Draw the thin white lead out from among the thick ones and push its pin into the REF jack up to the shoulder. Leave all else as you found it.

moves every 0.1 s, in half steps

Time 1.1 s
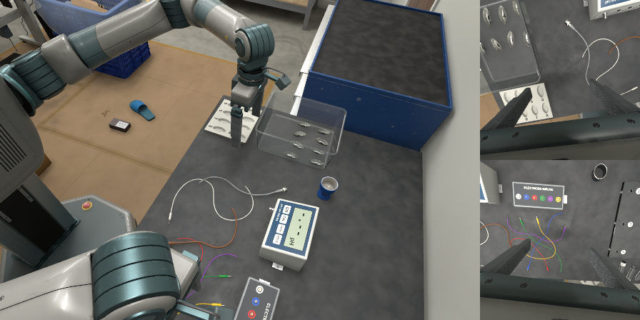C552 R479640271500600500458500409128e397585249 L511653397500600500458500409128e459599464

R496502499 L497500500500500500497
L494502495500502500500
L486506488500508500491
L471512475500516500500
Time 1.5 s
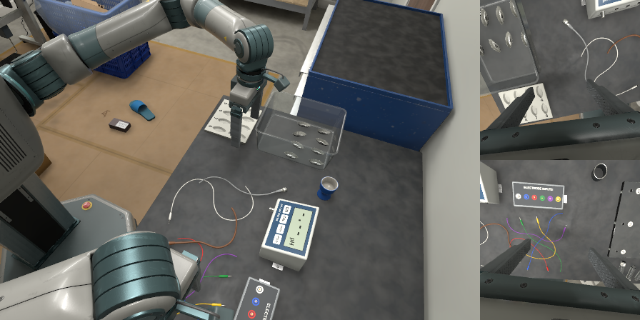C552 R479640271500600500458500409128e397586249 L510654396500600500456500410116e460599464

L458520460500526500488
L443528447500534500500
L433534436500540500489
L429536433500544500500e514502472
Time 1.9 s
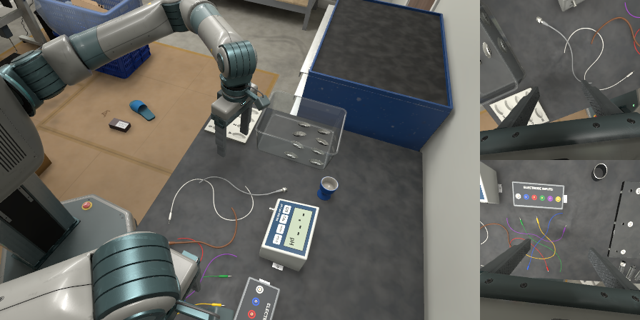C552 R479640270500600500458500409128e397586249 L500659387500600500438500422093e461601463

L426536430500546500488
R497500500 L424536429500546500500
L424538429499546502488
L426538430499546502500
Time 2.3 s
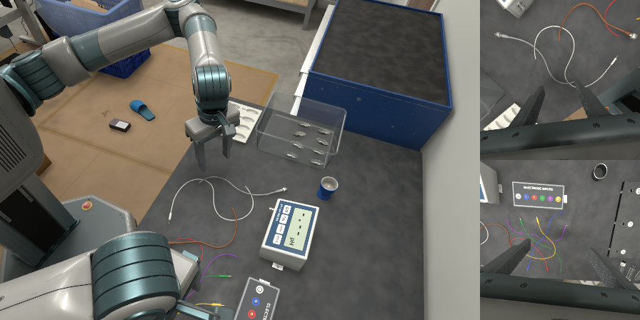C552 R479640271500600500458500409128e397586249 L489664376500600501420501439069e464601457

L426538430499546502489e521504449
L424538429499546502500e520502443
L424538429500546500488e521504436
L424538429500546500500e521506433
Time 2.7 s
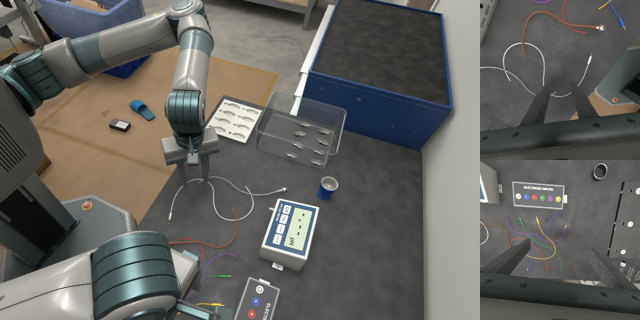C552 R479640271500600500458500409128e397585249 L475672362500600501405500467046e467602448

L426538430500546500491e521510431
L429536433499544502500e518510431
L435532438499540502497e515510434
L447526451499532502500
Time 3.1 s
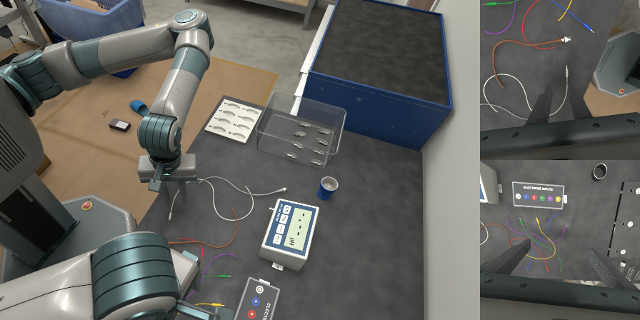C552 R479640270500600500458500409128e397586249 L463678350500600500400500493034e471603435

L462518464500524500500
L476512479500514500500
hold
hold
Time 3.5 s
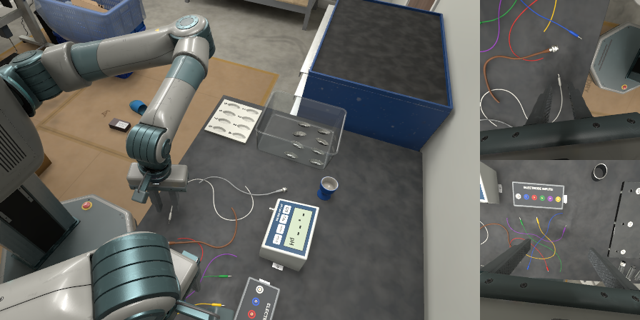C552 R479640270500600500458500409128e397585249 L460680346500600501400500502034e472604429

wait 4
L497502500
hold
hold
L497504500500500500493
L497512500
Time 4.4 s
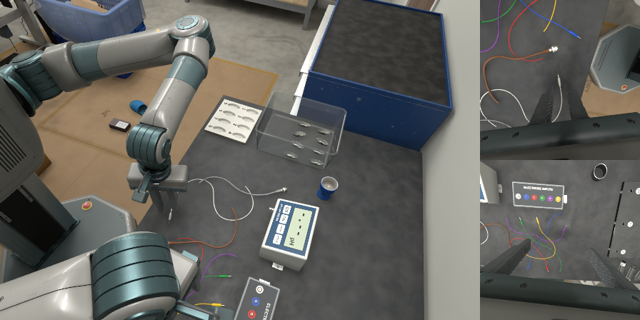C552 R479640270500600500458500409128e397586249 L459680346500600500400500502027e472605429

L499524502498500499491
L499538502
L500546503
L497542503
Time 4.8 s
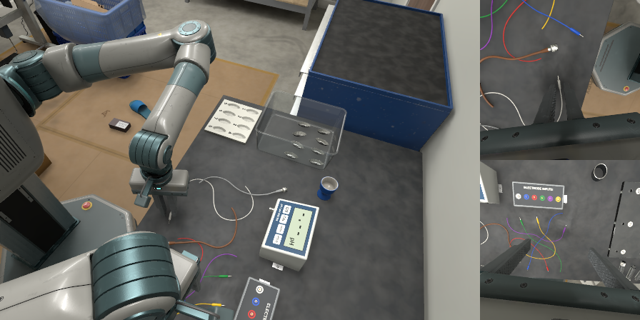C552 R479640270500600500458500409128e397586249 L459685346500600500400500502018e473608430

L499530502500500500500
L497518500
hold
hold
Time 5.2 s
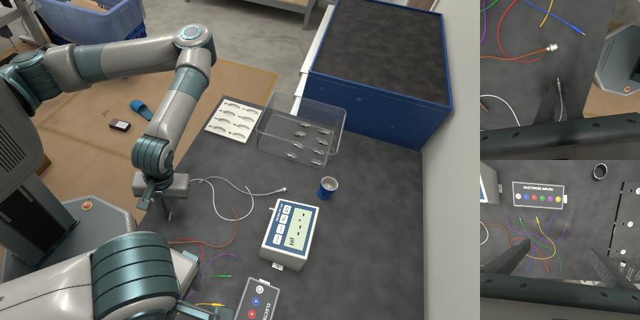C552 R479640271500600500458500409128e397586249 L459689347500600500400500502018e473611430

L498500499500500500482
hold
hold
hold
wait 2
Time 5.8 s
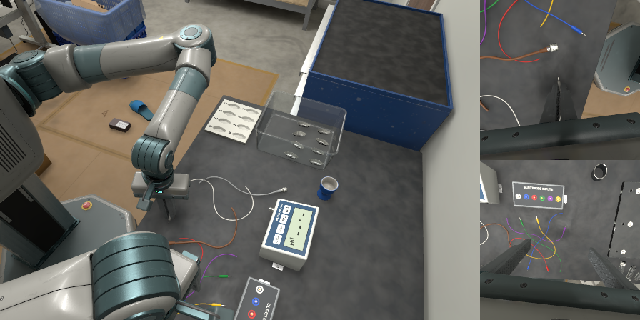C552 R479640270500600500458500409128e397586249 L459689347500600500400500502004e473611429

L497488500
L497472500500498500500e496476502
L496446499500492500500
L491422498499486502500
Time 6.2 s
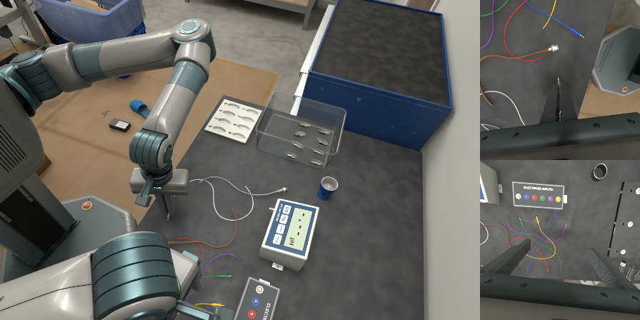C552 R479640271500600500458500409128e397585249 L459683346500600500400500499004e473607430

L488396495496474502500
L486382495496466502500e481432510
L484374494493460502500e477426512
L482370493493458502500e474424509
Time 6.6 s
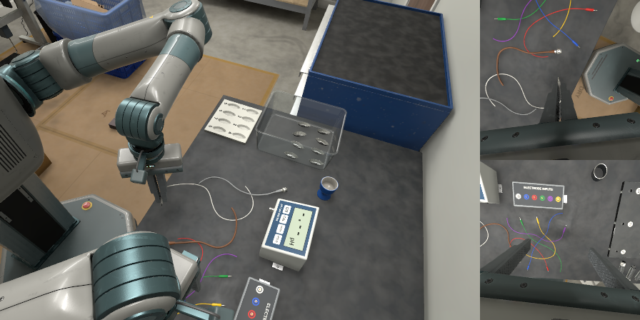C552 R479640271500600500458500409128e397585249 L458665346499600497402499482004e469596432

L482370493493458502500e472428508
L484370491494458500500e469426505
L482372493494458500500e467428501
L484370491493458499500e465428501
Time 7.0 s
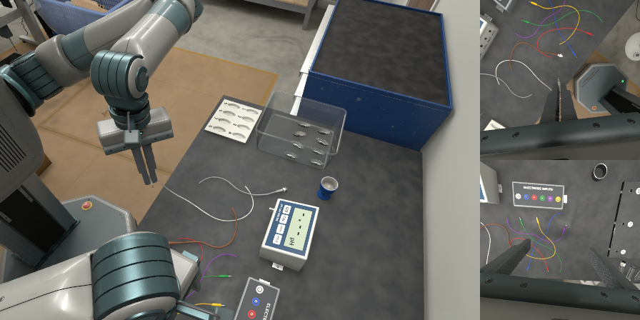C552 R479640270500600500458500409128e397586249 L455639344501600492411497454004e464583433

L484370494493460499500e462428498
L484370494493460499500e459428496
L484370494493458499500e456428493
L485372492494458498500e454428489
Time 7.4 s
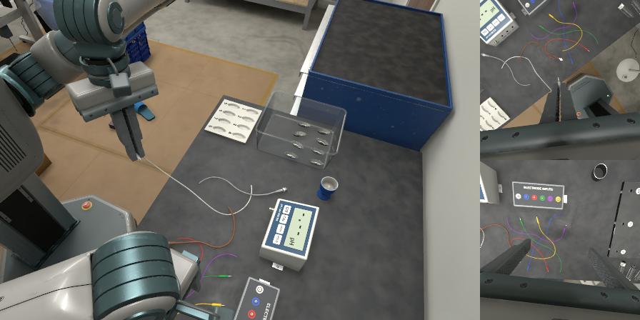C552 R479640271500600500458500409128e397586249 L452615343504599488426495433004e456570434

L485372492494458498500e449428485
L485372492494458498500e448430481
L484372494494458495500e445432478
L486372495494460495500e443432474
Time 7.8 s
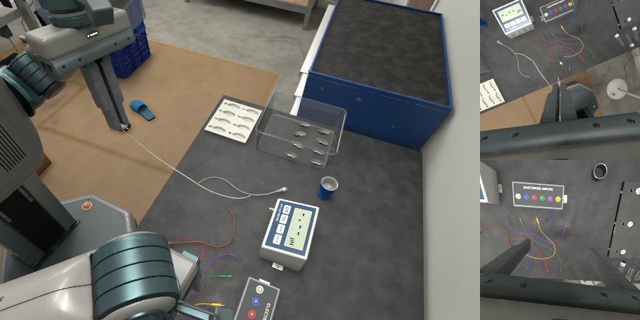C552 R479640270500600500458500409128e397586249 L451595342508599486443493418004e447557431

L486382495494462495500e443438471
L488396495495466496500e448446471
L490422496498474496500
L494446498498482496500
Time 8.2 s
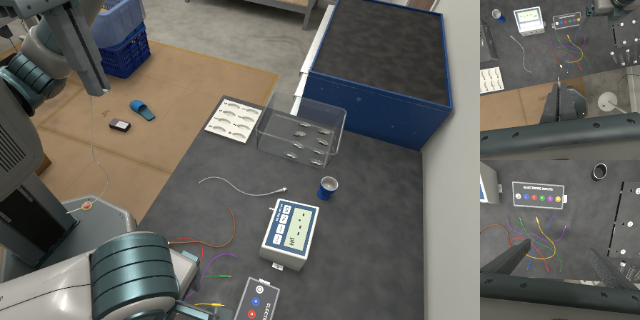C552 R479640270500600500458500409128e397585249 L449575341514598486462492408004e438547427

L496472499
hold
hold
hold
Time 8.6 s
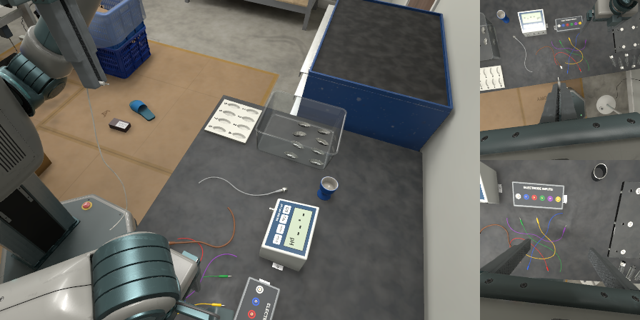C552 R479640270500600500458500409128e397585249 L448572341515598486465492407004e436546426

hold
hold
hold
hold
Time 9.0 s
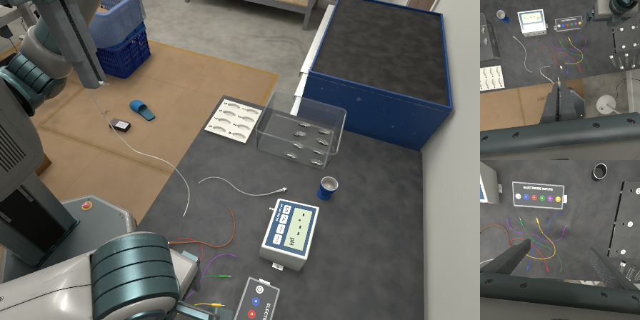C552 R479640270500600500458500409128e397585249 L448572341515598486465492407004e436546426

hold
hold
hold
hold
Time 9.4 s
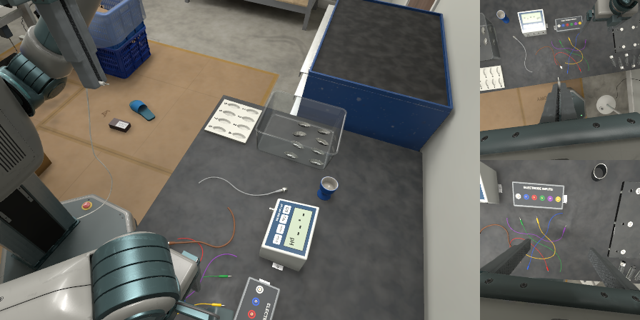C552 R479640270500600500458500409128e397585249 L448572341515598486465492407004e436546426

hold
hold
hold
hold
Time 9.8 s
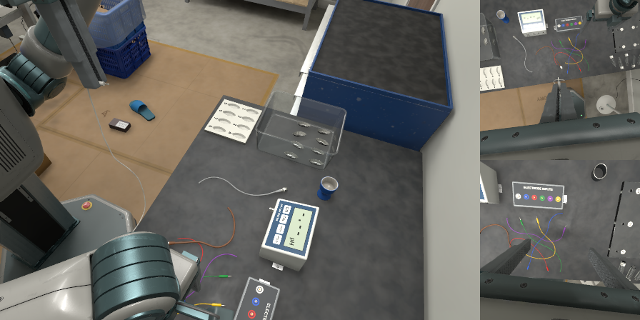C552 R479640270500600500458500409128e397585249 L448572341515598486465492407004e436546426

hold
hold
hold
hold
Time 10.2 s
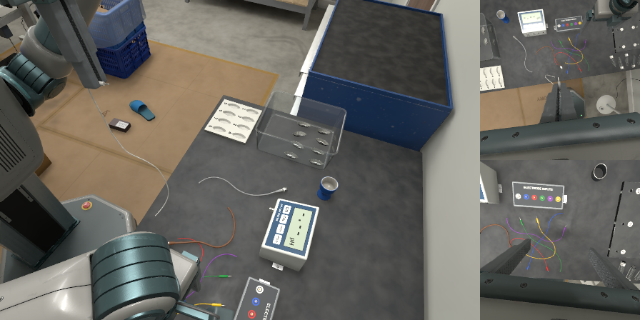C552 R479640270500600500458500409128e397585249 L448572341515598486465492407004e436546426

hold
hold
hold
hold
